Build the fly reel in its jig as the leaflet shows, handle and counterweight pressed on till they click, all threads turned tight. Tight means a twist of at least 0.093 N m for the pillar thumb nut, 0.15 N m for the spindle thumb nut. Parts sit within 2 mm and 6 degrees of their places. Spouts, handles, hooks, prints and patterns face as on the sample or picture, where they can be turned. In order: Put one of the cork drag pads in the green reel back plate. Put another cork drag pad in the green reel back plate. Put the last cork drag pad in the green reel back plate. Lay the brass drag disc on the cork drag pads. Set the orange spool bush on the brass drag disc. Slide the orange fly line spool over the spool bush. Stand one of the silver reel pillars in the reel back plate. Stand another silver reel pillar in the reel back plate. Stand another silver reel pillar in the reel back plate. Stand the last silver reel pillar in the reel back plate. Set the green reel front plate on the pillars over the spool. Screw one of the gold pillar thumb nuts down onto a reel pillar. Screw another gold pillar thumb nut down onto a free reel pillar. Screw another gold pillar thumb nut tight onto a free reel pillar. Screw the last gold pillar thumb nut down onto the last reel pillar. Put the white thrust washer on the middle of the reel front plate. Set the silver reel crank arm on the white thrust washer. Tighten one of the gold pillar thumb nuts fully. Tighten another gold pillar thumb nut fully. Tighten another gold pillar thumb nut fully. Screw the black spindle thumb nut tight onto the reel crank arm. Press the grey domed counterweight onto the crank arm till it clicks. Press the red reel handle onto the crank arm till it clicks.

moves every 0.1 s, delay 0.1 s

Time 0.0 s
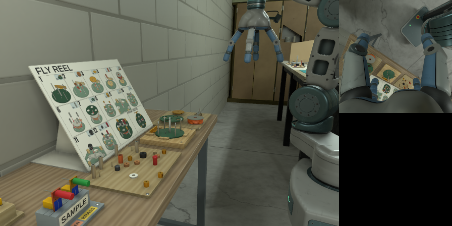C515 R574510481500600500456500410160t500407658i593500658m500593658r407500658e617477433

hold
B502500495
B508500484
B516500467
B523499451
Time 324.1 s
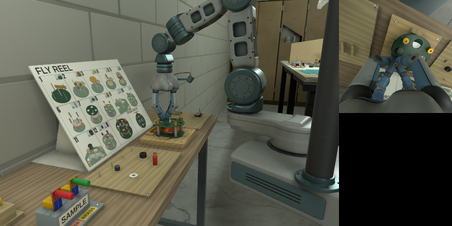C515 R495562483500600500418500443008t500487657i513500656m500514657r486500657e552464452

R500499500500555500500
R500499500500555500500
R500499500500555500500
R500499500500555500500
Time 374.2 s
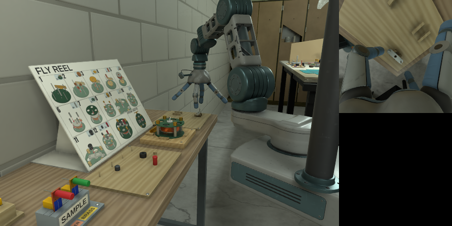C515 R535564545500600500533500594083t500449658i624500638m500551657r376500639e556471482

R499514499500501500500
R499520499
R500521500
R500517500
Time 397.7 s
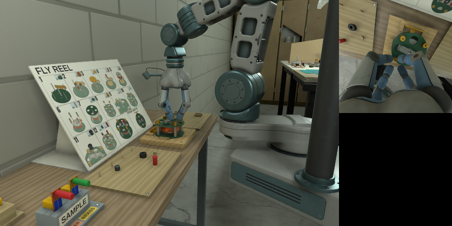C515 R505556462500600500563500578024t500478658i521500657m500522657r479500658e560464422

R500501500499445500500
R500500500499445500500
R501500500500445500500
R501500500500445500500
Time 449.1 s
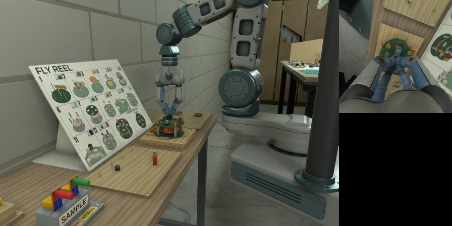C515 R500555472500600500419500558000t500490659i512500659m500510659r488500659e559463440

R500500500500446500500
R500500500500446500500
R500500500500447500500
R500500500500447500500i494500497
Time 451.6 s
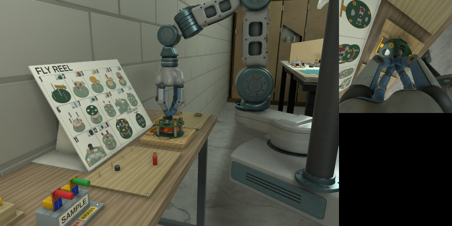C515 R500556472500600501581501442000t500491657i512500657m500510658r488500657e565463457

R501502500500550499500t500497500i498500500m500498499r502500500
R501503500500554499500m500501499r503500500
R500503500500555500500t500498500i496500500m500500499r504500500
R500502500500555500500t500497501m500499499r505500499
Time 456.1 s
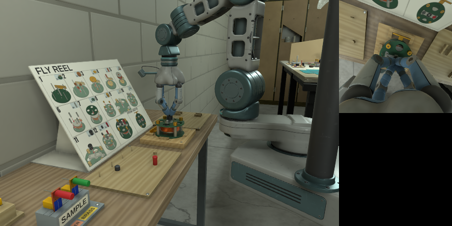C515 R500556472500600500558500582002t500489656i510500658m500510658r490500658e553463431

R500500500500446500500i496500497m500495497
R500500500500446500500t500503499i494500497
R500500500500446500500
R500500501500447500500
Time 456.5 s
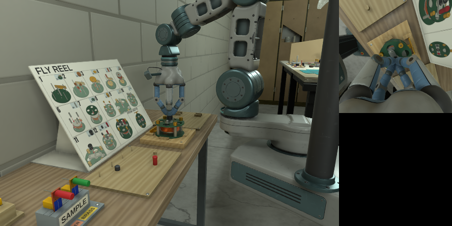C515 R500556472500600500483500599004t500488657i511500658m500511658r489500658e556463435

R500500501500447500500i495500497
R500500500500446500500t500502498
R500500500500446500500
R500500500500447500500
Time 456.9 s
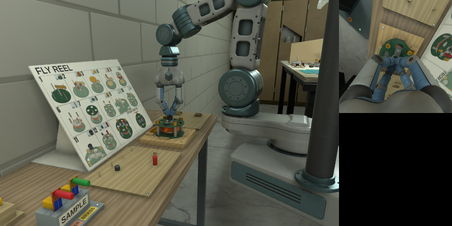C515 R500556472500600501418499558004t500488657i511500658m500511658r489500658e559463440

R500500500500447500500
R500500500500446499500
R500500500500446499500
R500500500499446500500m500495497
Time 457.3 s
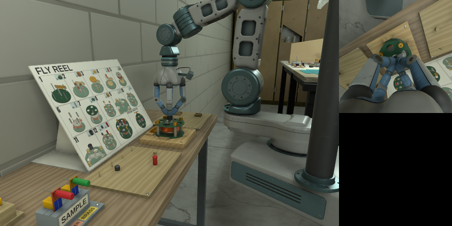C515 R500556472500600501401500483004t500488657i511500658m500511658r489500658e561463445

R501500500499447500500r505500497
R501500500500447500500
R500500500500446500500
R500499500500446500500
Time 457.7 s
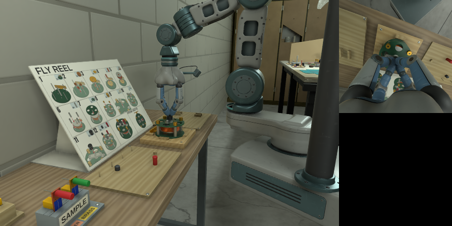C515 R500556472500600500443500418004t500488657i511500658m500511657r489500658e563463449

R500499501500447500500
R500500500500447500500
R500501500500446500500
R500500500500446500500
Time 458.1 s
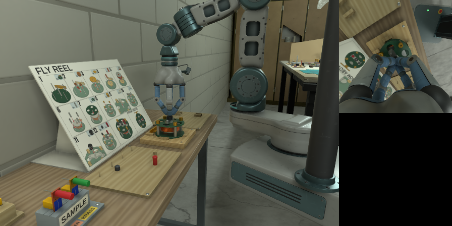C515 R500556472500600500517500402004t500488657i511500658m500511657r489500658e564463453

R500500500500448500500
R500500500499454500500
R500500500499463501500
R501503500500479501500
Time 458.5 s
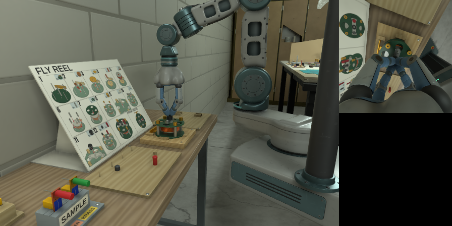C515 R500556472500600500578500437004t500488657i511500658m500511657r489500658e565463456

R501506500500493500500
R500505500m500496497
R500502500500500500500m500496497
Rt500505498i491500495m500491496r509500495
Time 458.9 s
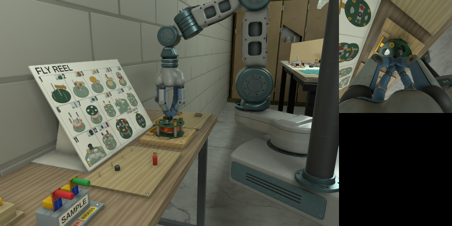C515 R500557472500600500585500447004t500488657i511500657m500512657r489500658e565463457

Rt500507497i489500494m500489495r511500494
R499502500500503500500i488500493m500487494r513500493
R499502500500513500500t500508496i487500493
R500502500500525500500r514500493
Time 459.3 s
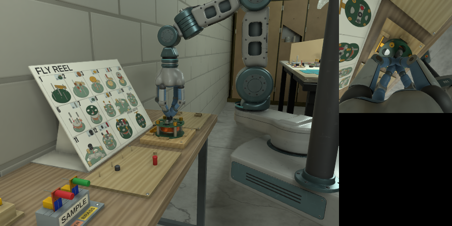C515 R500557472500600500583500444003t500489657i511500657m500511657r490500657e565463457

R500502500500538500500m500487493
R500502500500549500500i486500493
R500502500500554499500e495500489
R500502501500555499500
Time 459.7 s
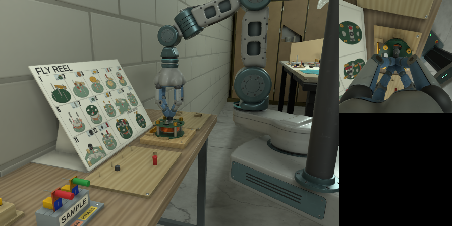C515 R500557472499600500539500408003t500489657i511500657m500510657r490500658e564463454

R500502500500555499500
R500502500500555500500
R500503500500555500500
R500503500500555500500
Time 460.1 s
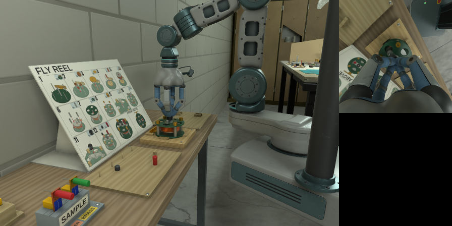C515 R500557472500600500462500407003t500489657i511500658m500510657r490500658e563463450

R500502500500555499500
R500502500500555499500
R501503500500555500500
R501503500500555500500
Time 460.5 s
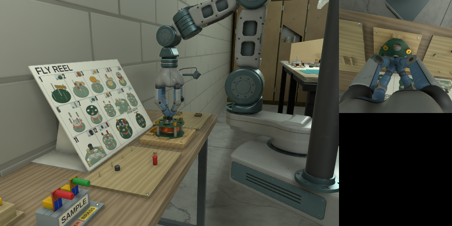C515 R500557472500600500408500461003t500489657i511500658m500510657r490500658e561463445

R501502500500555500500
R501502500500555499500
R501503500499555500500
R500503500499555500500
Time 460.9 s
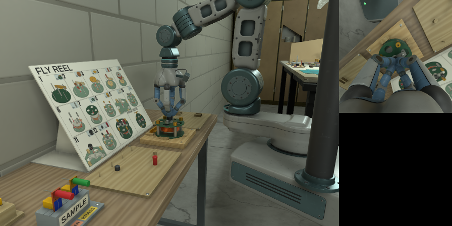C515 R500557472500600500407500538003t500489657i511500658m500510657r490500658e559463441

R500503499500555500500
R500503499500555499500
R500503499500555500500
R500502499500555500500
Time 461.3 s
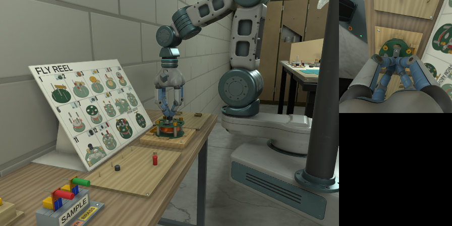C515 R500557472500600500462500592003t500489657i510500658m500510657r490500658e556463436

R500502499500555500500
R500503500500555500500
R500503500500555500500
R500502500500555500500
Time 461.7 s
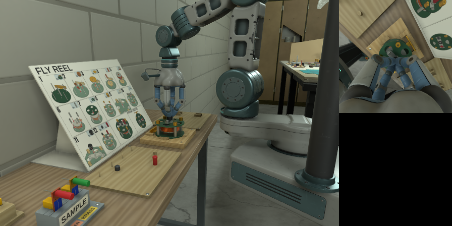C515 R500557472500600500539500592003t500489657i511500658m500510657r490500658e553463432

R500502499500555500500
R500503499500555500500
R500503500500554500500
R499502500500553500500
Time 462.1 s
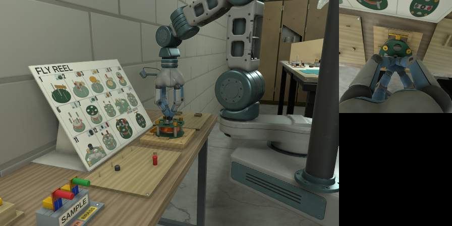C515 R500557472500600500593500538003t500489657i511500658m500510657r490500658e550463429

R499502500500547500500
R500503500500538500500
R500502500501523500500
hold
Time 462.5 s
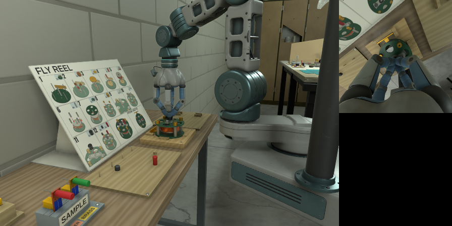C515 R500557472500600500598500478002t500489657i510500658m500510657r490500658e549463427

R500502500500502500500
hold
hold
R500499500
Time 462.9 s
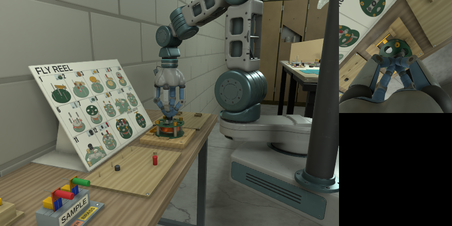C515 R500557472500600500597500475002t500489657i511500658m500510657r490500658e549463427

R500496500500499500500
R500496500500489500500
R500497500500476500500t500507497i487500493m500487494
R500499500500462500500i487500493
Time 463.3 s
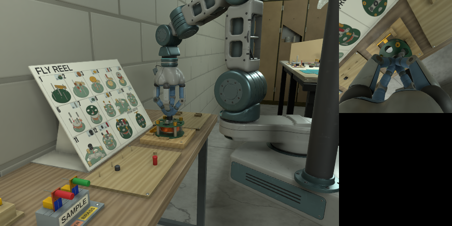C515 R500556472500600500599500486002t500489656i510500657m500510657r490500658e549463427

R500500500500452500500
R501500500500447500500
R500500500500446500500
R500500500500446500500
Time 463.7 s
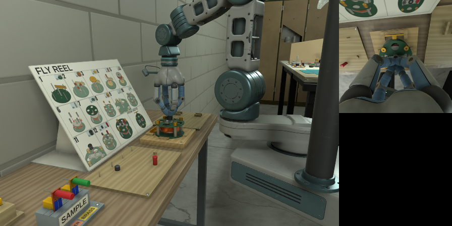C515 R500556472500600500585500553002t500489657i510500658m500510658r490500658e552463430

R500500500500447500500t500502499i495500497m500494497r506500497
R500500501499447500500
R500500501499446500500t500502499m500495497r506500497
R500500500500446500500t500502499r506500497
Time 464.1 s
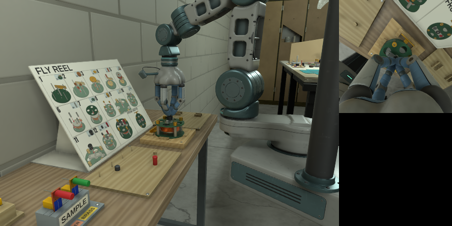C515 R500556472500600500523500597003t500489657i511500658m500511658r489500658e555463434

R501500500500447500500
R501500500500447500500
R500500500500446500500
R500500500500446500500
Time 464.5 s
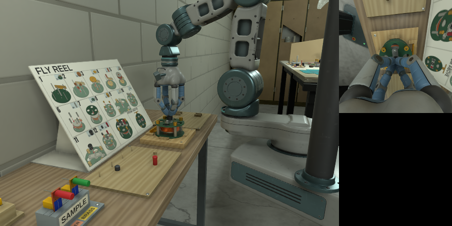C515 R500556472500600500447500585004t500488657i511500658m500511658r489500658e558463438

R500500500500446500500
R500500500499447500500m500495498
R500500500500447500500r505500497
R500500501500447500500
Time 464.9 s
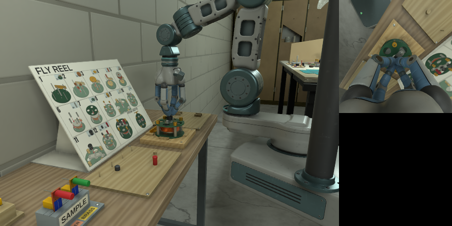C515 R500556472500600500403500522004t500488657i511500658m500511658r489500658e561463443

R500500500500446500500i495500497m500495497
R500500500500446500500
R500500500500446500500
R500500500500447500500
